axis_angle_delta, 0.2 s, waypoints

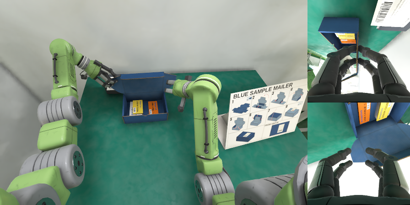R 557 -125 222, 68 19 -70, 6 95 32, 34, tips 19 -25 147, 18 24 146, -18 25 146, -18 -25 147. L 661 178 185, 0 -67 -75, 100 2 -1, 0, tips 19 3 146, 18 -10 146, -18 -11 144, -18 3 145. Base. Camera 108 -3 719, 60 -3 -80, -5 -100 0

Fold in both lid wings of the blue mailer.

right position: 0.6 -1.7 0.6; rotation: -0.80 0.08 0.60 15.9; index: 0.0 0.0 0.0; middle: 0.0 0.0 0.0; ring: 0.0 0.0 0.0
left position: 0.0 0.0 0.1; thumb: 0.0 -1.5 -0.8; index: 0.0 2.3 -1.2; middle: 0.0 1.6 -0.8; ring: 0.0 -2.0 -1.1
base: 0.0 0.0 0.0
